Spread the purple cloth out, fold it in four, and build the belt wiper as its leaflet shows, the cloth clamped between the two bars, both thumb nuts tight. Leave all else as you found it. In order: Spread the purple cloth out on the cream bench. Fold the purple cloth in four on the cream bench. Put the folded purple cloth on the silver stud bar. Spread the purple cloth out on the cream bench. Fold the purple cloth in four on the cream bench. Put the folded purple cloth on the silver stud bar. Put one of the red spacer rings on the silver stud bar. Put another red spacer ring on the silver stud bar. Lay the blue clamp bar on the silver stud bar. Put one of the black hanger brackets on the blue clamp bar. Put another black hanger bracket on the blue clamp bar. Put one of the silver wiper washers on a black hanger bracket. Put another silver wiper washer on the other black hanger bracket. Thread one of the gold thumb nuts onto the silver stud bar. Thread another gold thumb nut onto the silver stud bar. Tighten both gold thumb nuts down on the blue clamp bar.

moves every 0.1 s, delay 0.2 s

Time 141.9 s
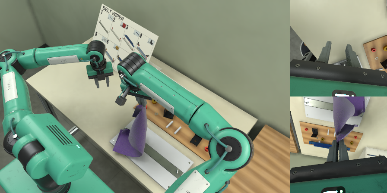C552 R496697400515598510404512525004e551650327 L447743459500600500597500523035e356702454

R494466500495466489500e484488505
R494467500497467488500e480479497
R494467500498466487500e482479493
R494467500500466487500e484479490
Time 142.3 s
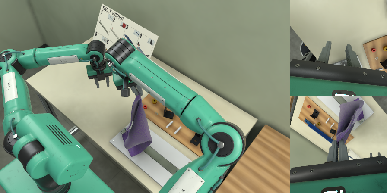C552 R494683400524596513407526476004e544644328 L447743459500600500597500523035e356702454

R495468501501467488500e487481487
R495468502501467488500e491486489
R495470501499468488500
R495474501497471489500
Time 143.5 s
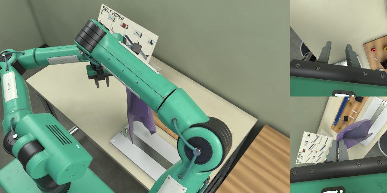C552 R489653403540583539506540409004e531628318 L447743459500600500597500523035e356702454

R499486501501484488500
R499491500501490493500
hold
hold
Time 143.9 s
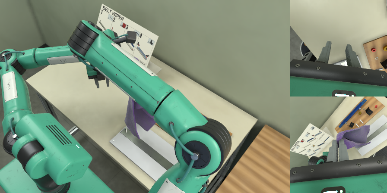C552 R488647404543576548533537413004e530627316 L447743459500600500597500523035e356702454

hold
hold
hold
hold
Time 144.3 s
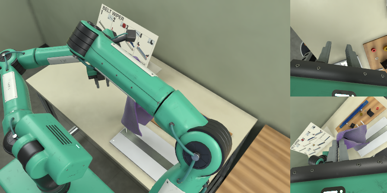C552 R488647404543576548533537413004e530627316 L447743459500600500597500523035e356702454

hold
hold
hold
hold
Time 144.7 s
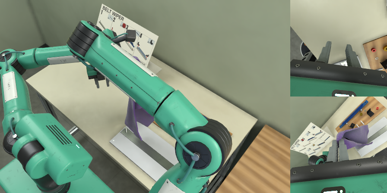C552 R488647404543576548532537413004e530627316 L447743459500600500597500523035e356702454

hold
hold
hold
hold
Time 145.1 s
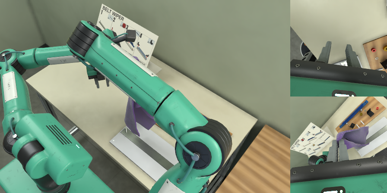C552 R488647404543576548532537413004e530627316 L447743459500600500597500523035e356702454

hold
hold
hold
hold
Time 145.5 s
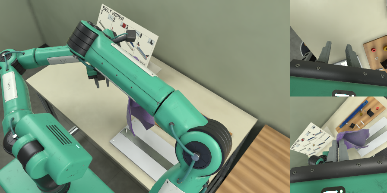C552 R488647404543576548532537413004e530627316 L447743459500600500597500523035e356702454

hold
hold
hold
hold
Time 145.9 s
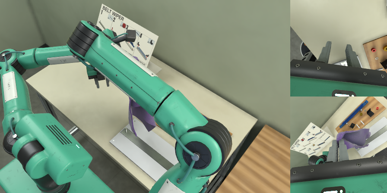C552 R488647404543576548532537413004e530627316 L447743459500600500597500523035e356702454

B500505500
B499512500
B498521500
B497530500
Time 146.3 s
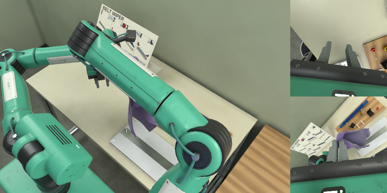C552 R487647405543576548532537413004e528627317 L445743461500600500597500523035e354702455

R497499500 B497538500
B497545500
B496552500
B495558500
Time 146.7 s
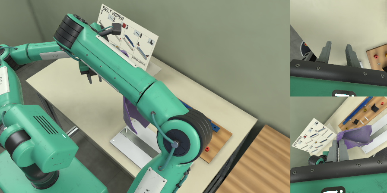C552 R475647414543576548533537413004e517627326 L433743469500600500597500523035e342702464

B495563500
B495566500
B494569500
B494571500
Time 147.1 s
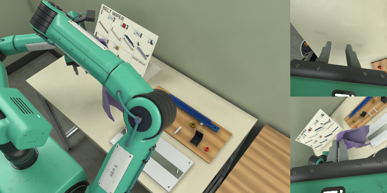C552 R454647429543576548532537413004e496627341 L413743485500600500597500523035e322702480

B494572500
B494571500
B494570501
B495566500
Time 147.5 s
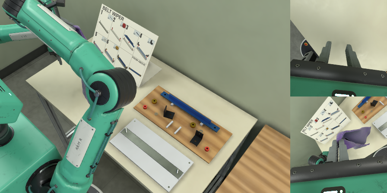C552 R431647447543576548532537413004e473627359 L389743502500600500597500523035e298702497

B495562500
B496559500
B496553500
B496546500
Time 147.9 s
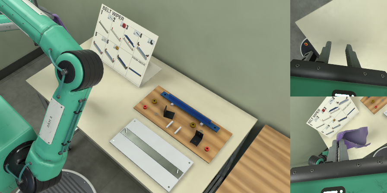C552 R410647463543576548532537413004e452627375 L368743518500600500597500523035e277702513

B497538500
B498531500
B498523500
B499514500
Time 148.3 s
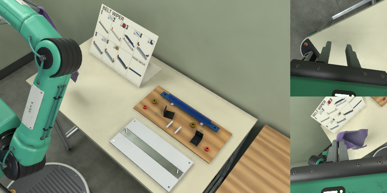C552 R396647473543576548532537413004e439627385 L354743529500600500597500523035e264702524

hold
hold
hold
hold
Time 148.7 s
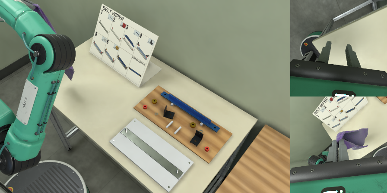C552 R394647475543576548532537413004e436627387 L352743531500600500597500523035e261702526

hold
hold
hold
hold
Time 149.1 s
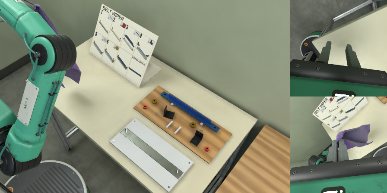C552 R393647475543576548532537413004e435627387 L352743531500600500597500523035e261702526

hold
hold
hold
hold
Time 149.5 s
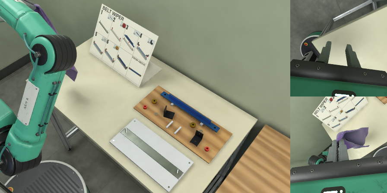C552 R394647475543576548532537413004e436627387 L352743531500600500597500523035e261702526

hold
hold
hold
hold
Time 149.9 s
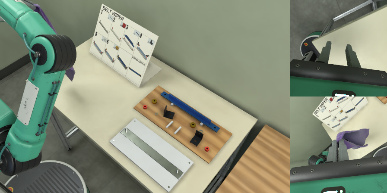C552 R394647475543576548532537413004e436627387 L352743531500600500597500523035e261702526

hold
hold
hold
hold
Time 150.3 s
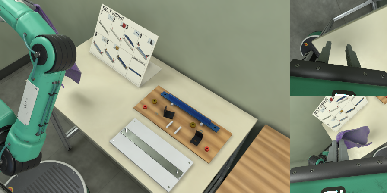C552 R394647475543576548532537413004e436627387 L352743531500600500597500523035e261702526

hold
hold
hold
hold
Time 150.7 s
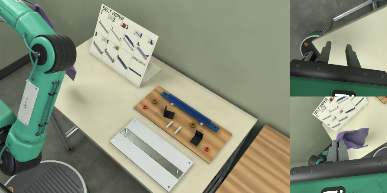C552 R394647475543576548532537413004e436627387 L352743531500600500597500523035e261702526

hold
hold
hold
hold
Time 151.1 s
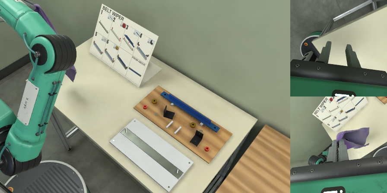C552 R394647475543576548532537413004e436627387 L352743531500600500597500523035e261702526

hold
hold
hold
hold
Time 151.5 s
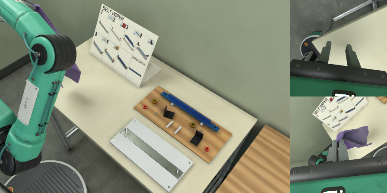C552 R394647475543576548532537413004e436627387 L352743531500600500597500523035e261702526

hold
hold
hold
hold
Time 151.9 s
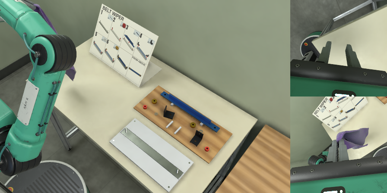C552 R394647475543576548532537413004e436627387 L352743531500600500597500523035e261702526

hold
hold
hold
hold
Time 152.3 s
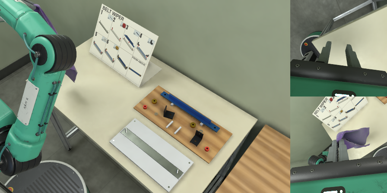C552 R394647475543576548532537413004e436627387 L352743531500600500597500523035e261702526

hold
hold
hold
hold
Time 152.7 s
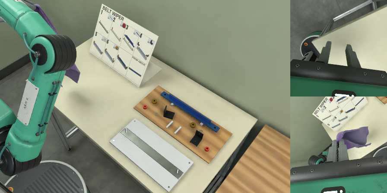C552 R394647475543576548532537413004e436627387 L352743531500600500597500523035e261702526

hold
hold
hold
hold
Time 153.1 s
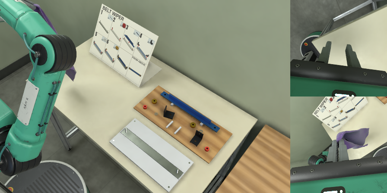C552 R394647475543576548532537413004e436627387 L352743531500600500597500523035e261702526

hold
hold
hold
hold
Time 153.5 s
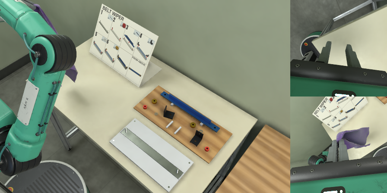C552 R394647475543576548532537413004e436627387 L352743531500600500597500523035e261702526

hold
hold
hold
hold
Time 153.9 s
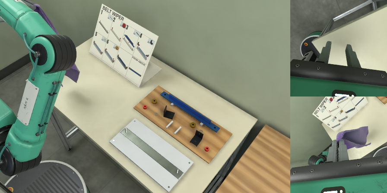C552 R394647475543576548532537413004e436627387 L352743531500600500597500523035e261702526

hold
hold
hold
hold
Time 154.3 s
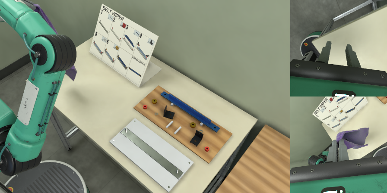C552 R394647475543576548532537413004e436627387 L352743531500600500597500523035e261702526

hold
hold
hold
hold
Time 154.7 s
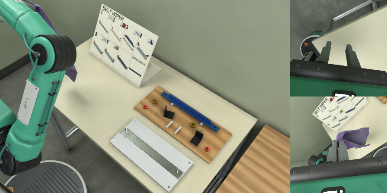C552 R394647475543576548532537413004e436627387 L352743531500600500597500523035e261702526

hold
hold
hold
hold
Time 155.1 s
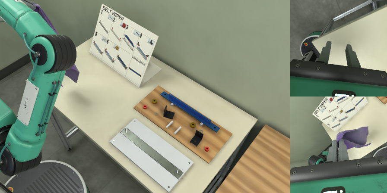C552 R394647475543576548532537413004e436627387 L352743531500600500597500523035e261702526

R500501498498509503500
R501503498495519507500
R500504500493527510500e473494515
R499505500494530512500e470492512
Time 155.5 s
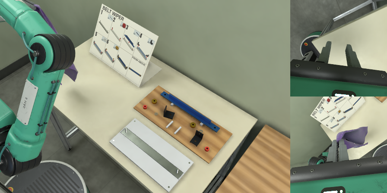C552 R394648475545580540519535408004e432627390 L352743530500600500597500523035e261702526

R498504499496532513500e475497514
R498504499497531514500e479499513
R499505500499531515500e481499510
R498504501501532515500e487500509
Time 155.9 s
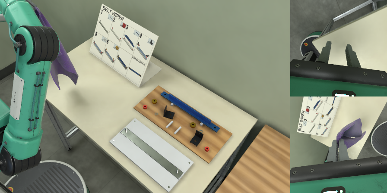C552 R393650476540590514472527408004e422624394 L352743531500600500597500523035e261702526

R496504502503532514500e494503510
R496503503504531514500e500504509
R496504504506531514500e503504505
R497503504508531513500
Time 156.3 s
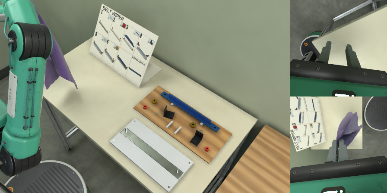C552 R391652478521598502426517436004e418625397 L352743531500600500597500523035e261702526

R497503504509531512500
R497502505510532511500
R497502506511532509500
R498502507513531508500
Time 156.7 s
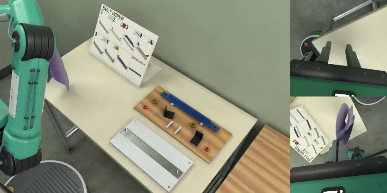C552 R390654480508599507405509471004e421625395 L352743531500600500597500523035e261702526

R499502507514531506500
R500501507515531505500
R500501507515531503500
R501501507515532501500
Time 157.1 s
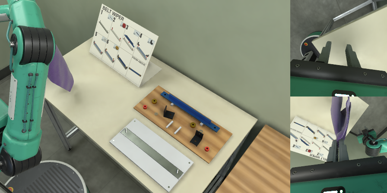C552 R389655485505597525402499522004e422621388 L352743531500600500597500523035e261702526

R502501507515532499500e490493491
R502500506515531498500e497498499
R504501506515530497500e498501505
R505502505513529496500e495503511
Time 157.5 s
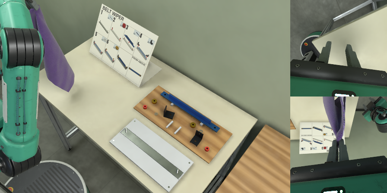C552 R390656488518591538419492557004e418618383 L352743531500600500597500523035e261702526

R503510504505523499500e500508519
R503520503497514503500e504511523
R504532502490507509500
R506538501486502513500
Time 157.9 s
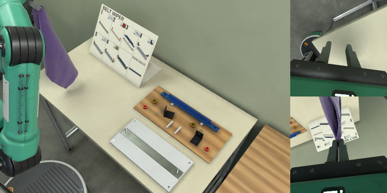C552 R391660490532587537441488580004e418621389 L352743531500600500597500523035e261702526

R507541498485499514500
R509541495486497512500
R512542490488495510500
R515543486490493509500
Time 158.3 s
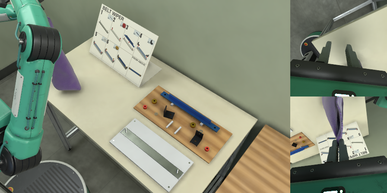C552 R394677491516597518442494581004e427629398 L352743531500600500597500523035e261702526

R518544482491491508500
R522543480491489506500
R526541477492487504500e533520495
R528538474494486503500 L501499498500499500517
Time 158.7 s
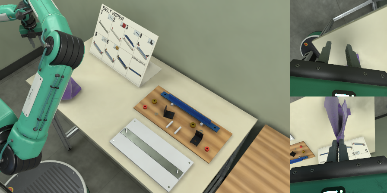C552 R402696485503600505433498574004e442638400 L352743531500600500597500523035e261702526

R531534469497484502500 L507500493500495500500
R535532466499483501500 L517502488500489501500
R537530466500483500500 L529504482500481502500
R537530466500483500500 L537506477500476502500
